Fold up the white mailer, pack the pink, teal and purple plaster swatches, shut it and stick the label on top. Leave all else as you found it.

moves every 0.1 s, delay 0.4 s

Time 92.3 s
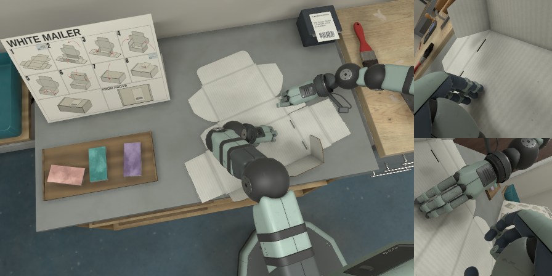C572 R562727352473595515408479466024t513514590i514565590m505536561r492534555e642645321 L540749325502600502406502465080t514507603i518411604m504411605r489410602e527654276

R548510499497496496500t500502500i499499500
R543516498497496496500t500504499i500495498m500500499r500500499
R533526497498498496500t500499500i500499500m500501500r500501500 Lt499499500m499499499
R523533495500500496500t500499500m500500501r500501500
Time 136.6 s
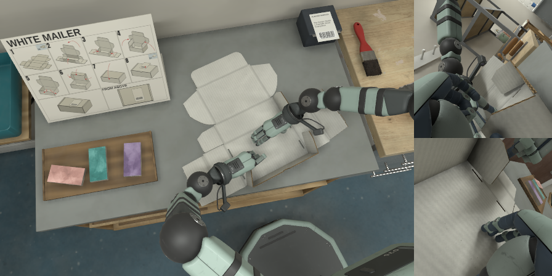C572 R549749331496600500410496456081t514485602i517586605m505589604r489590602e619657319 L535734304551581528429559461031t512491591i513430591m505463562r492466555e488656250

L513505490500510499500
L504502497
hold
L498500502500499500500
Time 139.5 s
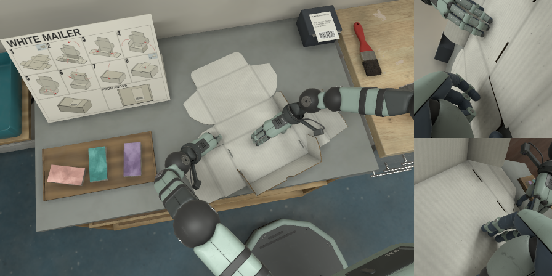C572 R549749331496600500410496457081t514486602i517586605m505589604r489590602e619657319 L497751324497595531421516440030t513490591i513430591m505463562r492466555e494660257

L503496501511505485500t501499500
L503494501511505485500t501498500
L504492501511505485500t501497499
L505490501512505485500
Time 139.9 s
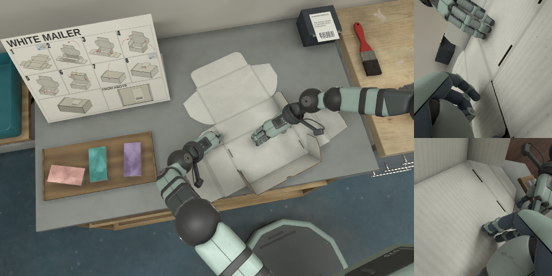C572 R549749331496600500410496457081t514485602i517586605m505589604r489590602e619657319 L499750325499595532421519442034t511493591i513430591m505463562r492466555e494661257

L505489501512505486500t501494498
R505515499 L506489501510505487500t501494498
L508489501507503490500t501493498
L511488503505502494500
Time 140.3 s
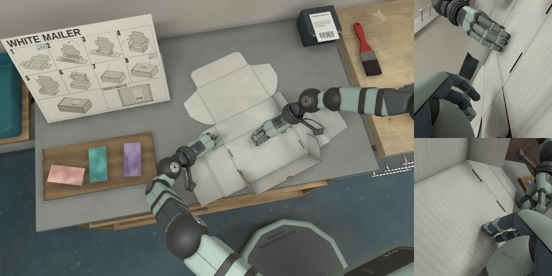C572 R549749331496600500410496457081t514485602i517585605m505589604r489590602e619657319 L499748325521586546424544452036t513495592i513430591m505463562r492466555e489675249

L517485508502501498500t502496499e495481506
L521485510498500501500e490461511
L526488512495499504500
L526489514493497508500t501500500
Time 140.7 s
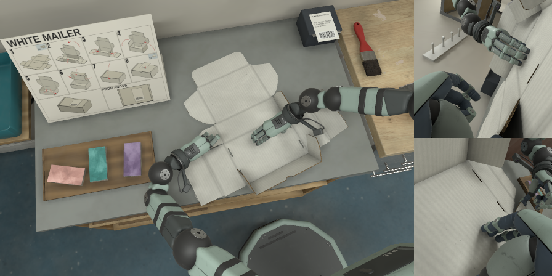C572 R549749331495600500410496457081t514485602i517585605m505588604r489590602e619657319 L499743324537575556430562464032t512492591i513430591m505463562r492466555e491693244

L526492514491496512500t500501500
L529497516489496514500
L532505518488495514500t500502500
L532514518489495514500
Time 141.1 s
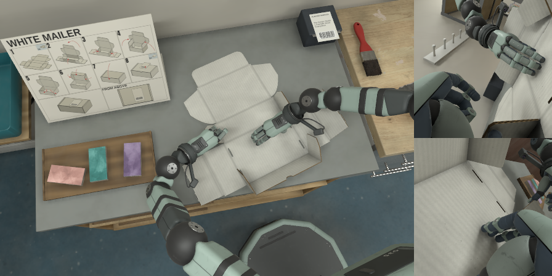C572 R549749331496600500410496457081t514485602i517585605m504589604r489590602e619657319 L506736328535576554429560463028t513488590i513430591m505463562r492466555e489677248

L529523516490496514500t500502501
L523531513490496513500
L515528509492497509500t499502500
L506514504t499501500
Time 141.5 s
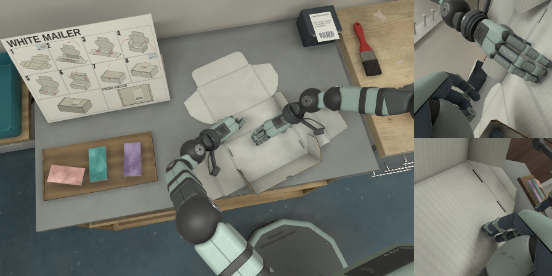C572 R549749331496600500410496457081t514485602i517585605m504589604r489590602e619656319 L518736335516589543423538449029t513489590i513430591m505463562r492466555e497655259

hold
L499500501500499500500
hold
hold
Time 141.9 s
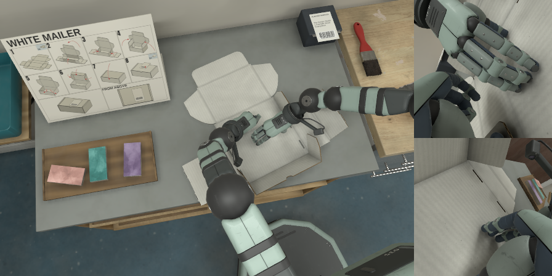C572 R549749331496600500410496457081t514485602i517585605m504589604r489590602e619656319 L528747340497595530421516441031t513491591i513430591m505463562r492466555e510654269

L495490497501501499500
L486471493501502498500
L479459487501503497500t501496500i500503500
L476458481501505496500t500495500i500505499m500500499
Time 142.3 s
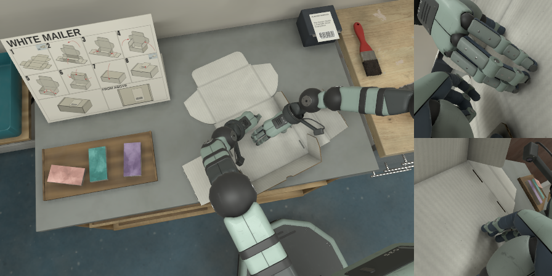C572 R549749331496600500410496457081t514485602i517585605m504589604r489590602e619656319 L528748340496596529421515440032t512491591i513430591m505463562r492466555e511654269

L473466475500506495500t501489499i501510498m500500497r500500498
L469478469498507495500t500501499i500501500m501500500r500501500e473488474
L466490465497506496500t501500500i500501501m500500501
L466498463496505497500i500500501r500500501
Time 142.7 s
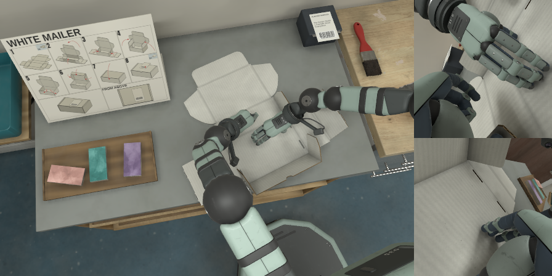C572 R549749331496600500410496457081t514485602i517585605m504589604r489590602e619656319 L523736337499595531420518442031t512491591i513431591m505463562r492466555e507645265

L466503461495505498500t500494499i501507499m500500499r500500499
L466504461495505499500t500499500i500502500m500500501r500499500
L468508463495504499500t500496500i500501501
L471514464495503500500t501495499i501505499m500500499
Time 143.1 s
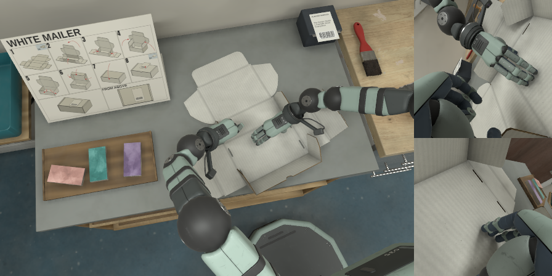C572 R549749331496600500410496457081t514485602i517585605m504589604r489590602e619656319 L511726323508595529416522450024t513487591i513436591m505464562r492467555e496638254

L476523469496502501500t500501500i500501500m500499500r500500501
L485531477497502501500t501500500m501500500
L491537483497501502500i499497501m500500501
L494539486497500503500t500499500
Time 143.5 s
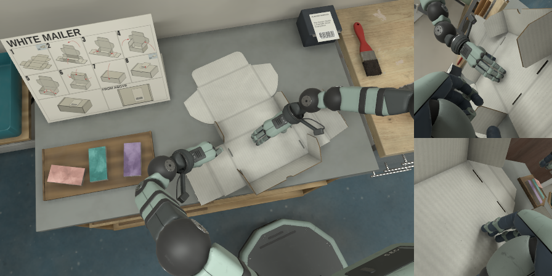C572 R549749331496600500410496457081t514485602i517585605m504589604r489590602e619656319 L497727305512597522414521454019t513484591i514439591m505464562r492466555e489639245

L496535491497499503500i500499500
L498527496
L499517499
L500507501
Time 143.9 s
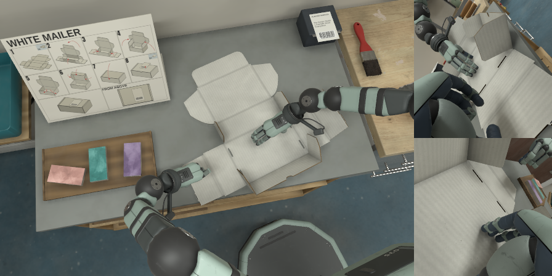C572 R549749331496600500410496457081t514485602i517585605m504589604r489590602e619656319 L489740293511598517412517456017t514482590i514441591m506463562r492466556e485647243

L501502501
hold
Lt500501501
L503502503
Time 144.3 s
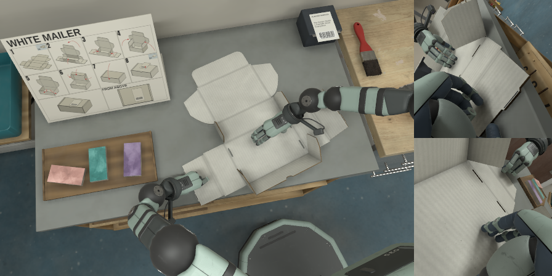C572 R549749331496600500410496457081t514485602i517585605m504589604r489590602e619656319 L488752290508599514412514455017t514481590i514440591m505463562r492466556e484656244

L508503507499501501500
L510502508501502498500
L506499505505502490500t500501502
L504496503507502484500t499500501
L503495502508502483500
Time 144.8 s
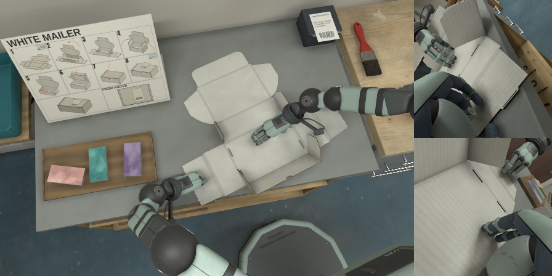C572 R549749331496600500410496457081t514485602i517585605m504589604r489590602e619657319 L488752290508599514412513454017t514481590i514440591m505463562r492466556e484656245

L503494502508502483500t498497500
L504493503508501483500t498496499
L504492503508501485500
L503491503508502486500t498493497
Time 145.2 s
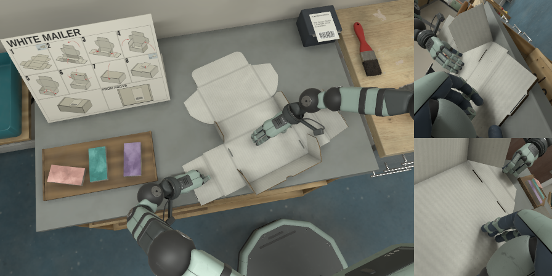C572 R549749331496600500410496457081t514485602i517585605m504588604r489590602e619657319 L490751292519596519413525458020t515484592i514440591m505463562r492466556e482662241

L504490503507501487500t498492497e503530482
L507487504506501490500t497491497e500512487
L510483507504501492500t498497499i500502500
L513483509503501493500t500495499i501504499m500500499r500500499
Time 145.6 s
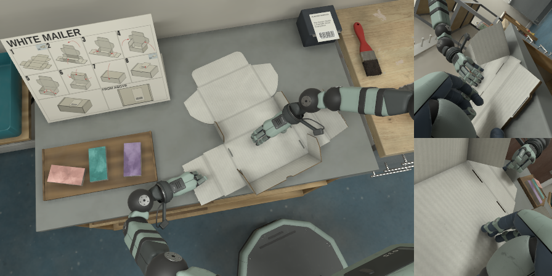C572 R549749331496600500410496457081t514485602i517585606m504588604r489590602e619657319 L490748291541587529421549464022t515487593i514440591m505463562r492466556e479680230

L515484509503502494500t500496500i501504499m500500498r500500498
L517487510501501498500t500495501i501504499m500500497r500500497
L517493510499500502500t500495501i500504499
L515504508497500505500t500496502i500504499m500500498r500500498
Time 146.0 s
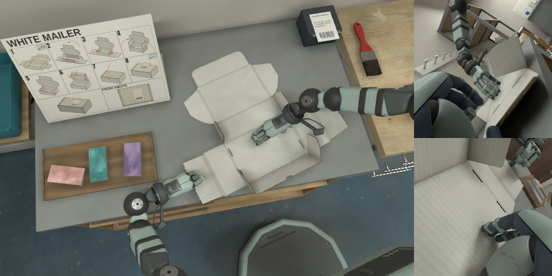C572 R549749331496600500410496457081t514485602i517585605m504588604r489590602e619657319 L491742292553577535429563469019t514484589i514440591m505463562r492466556e479687224

L511512507496500506500t500497502i500505499m500500498r500500498
L508514505496500505500t501499504i501505499
L505510503498500504500t501498503i501505499m500500498
L501504501499500503500t501494499i501506499
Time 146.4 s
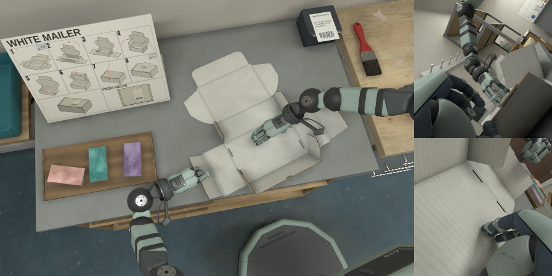C572 R549749331495600500410496457081t514485602i517585605m504588604r489590602e619657319 L495736294554575537430565470010t514477587i515445590m505463560r492466553e478681225

L501502501498500502500t501492497i501506498r500499499
L502500501498501502500t501491497i501506499
L505495503498501503500t501489496i501505498
L510484505497500507500t501488496i500505499
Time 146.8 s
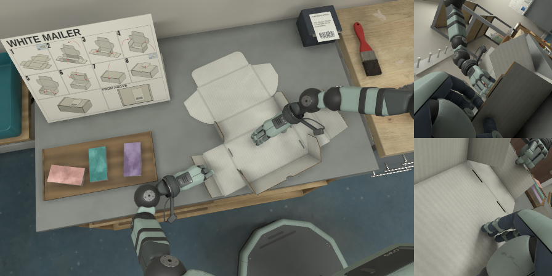C572 R549749331496600500410496457081t514485602i517585605m504589604r489590602e619657319 L497740296548581533425558467005t515475589i516451589m505463556r492466551e478675230

L514475507495499511500t501487495i500505499
L519471510493498514500t502485493i501505499
L524471512492498516500t502485492i501507497
L528473514492499516500t502484492i502509495m500500499r500500499
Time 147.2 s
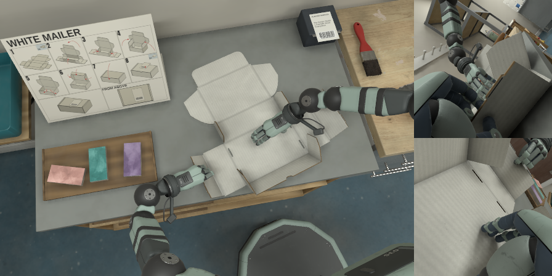C572 R549749331496600500410496457081t514485602i517585605m504589604r489590602e619657319 L497740296544584531423553466000t515473590i517458587m505462556r492465550e478671231

L531477516491499516500t502483491i502510493
L533483517491498517500i502511492
L534489517492499516500t503483490i503512491
L532494516493499515500
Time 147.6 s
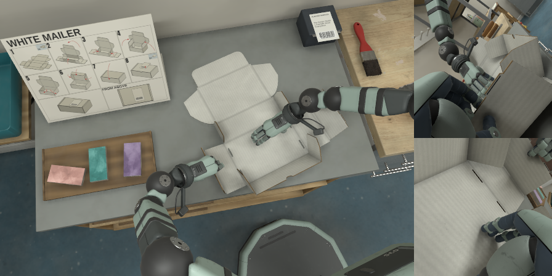C572 R549749331496600500410496457081t514485602i517585605m504589604r489590602e619657319 L504729299526594523415534459000t514471591i516458589m505463557r492465550e484643240

L527498513494499513500t502488494i502509494
L518501509496500507500t501497499i501503499
L509498505t500501500i501500500
L501488500500500499500i500499500
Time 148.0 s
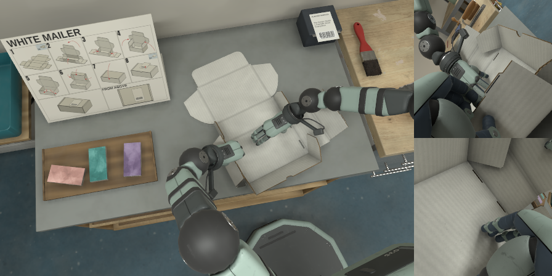C572 R549749331496600500410496457081t514485602i517585605m504589604r489590602e619657319 L517721306501599511411506455000t514471591i516457590m505463556r492465550e502623250

L497478498501500498500i500500499
L495473498i500500499
L495477499500500499500t500502500i499497500
L497488500500500499500t500506500i498491501m500500503r500501502
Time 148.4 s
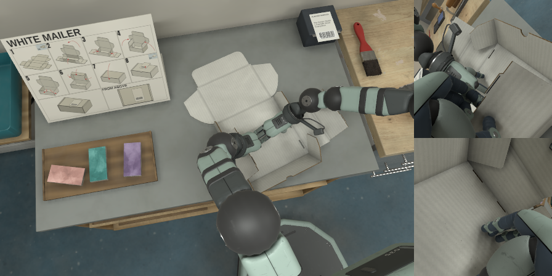C572 R549749331496600500410496457081t514485602i517585605m504589604r489590602e619656319 L524720310489599504412492454000t514472591i517457591m505463556r492465550e514619255

Lt500509499i498487501m500500505r500501504
Lt500510500i498487501m500500502r500501504
Lt500506500m500500502r500500504
Lt500502500i499495500m500500503
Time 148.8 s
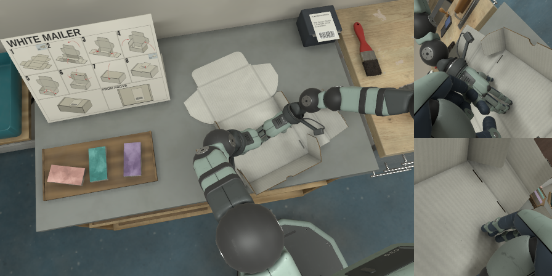C572 R549749331496600500410496457081t514485602i517585605m504589604r489590602e619656319 L523710309491599505412494454000t514472591i517456590m505463556r492465550e514613249

hold
L498501501t500499500i500499500
hold
L499501500
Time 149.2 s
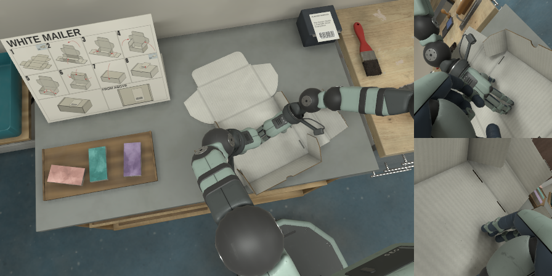C572 R549749331496600500410496457081t514485602i517585605m504589604r489590602e619656319 L523709309491599506411495454017t514482591i514442591m505463559r492466554e513613249

hold
hold
L488514517504501501500
L477527533508502502500
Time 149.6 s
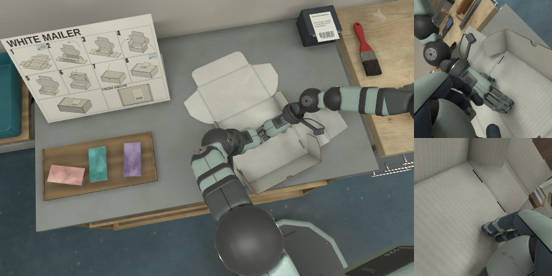C572 R549749331496600500410496457081t514485602i517585605m504589604r489590602e619656319 L523709309491599506411495454017t514482591i514440591m505463562r492466555e513613249

L473532539508502501500
L474531539508502501500
L477532535508501502500
L481530530506501501500
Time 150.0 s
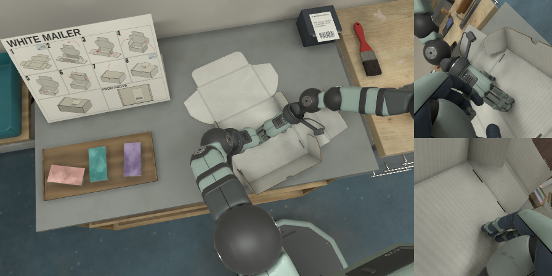C572 R549749331496600500410496457081t514485602i517585605m504589604r489590602e619657319 L521711311490599508411495454017t514482591i514440591m505463562r492466555e512615251

L489518518503500500500
L496506506
L500500501501500501500
hold
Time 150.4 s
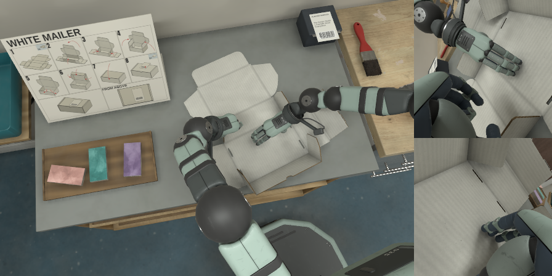C572 R549749331496600500410496457081t514485602i517585605m504589604r489590602e619656319 L509725328488597520410498456017t514482591i514440591m505463562r492466555e505634260

hold
L498512505t500498500i500502500
L497522509t500497499
L497523508t501490497i502509497m500500498r500500498
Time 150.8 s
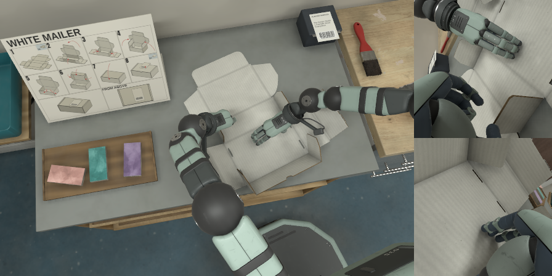C572 R549749331496600500410496457081t514485602i517585605m504589604r489590602e619656319 L506730333488597523410499456017t514482591i514440591m505463562r492466555e504642262

L497518506t500498500i500502500m500501500r500501500
L500510504t500498501i500504501m500500501
L503503502t500499502i500503502m500500501r500500501
L504500502
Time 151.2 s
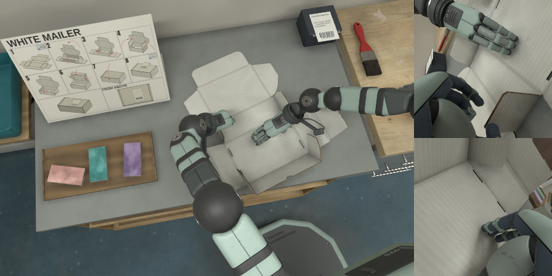C572 R549749331496600500410496457081t514485602i517585605m504589604r489590602e619656319 L506734334488597523410499457015t514480591i514441591m505463562r492466555e504647263

L503501502t501497500i501504500
L502501502t500497500i500503500
Lt500497500
Lt500499499i500502499
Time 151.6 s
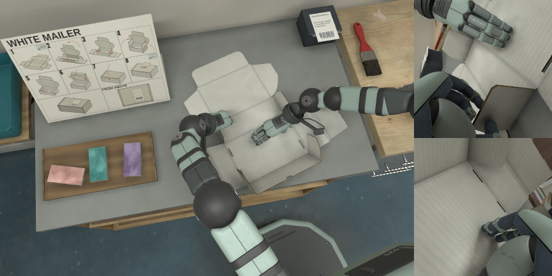C572 R549749331496600500410496457081t514485602i517585605m504589604r489590602e619656319 L506739336488597523410499457008t514476591i515446592m505463562r492467555e504652264

Lt501496497i501506497m500500498r500500499
Lt502489493i503512493m500500497r500500497
Lt503482488i504517488
Lt502482489i503513491m500500497
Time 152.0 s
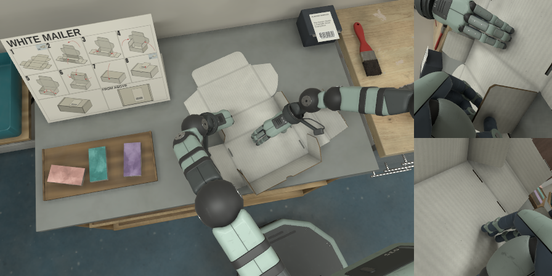C572 R549749331496600500410496457081t514485602i517585605m504589604r489590602e619656319 L507739337488597523410499457003t514473591i515450592m505463562r492466555e504652265

L500500501500501499500t502482490i502511494r500500498
Lt501487493i501507497r500500498
Lt501486492i501508495m500500497r500500498
L500500499t503480486i503514490r500500498
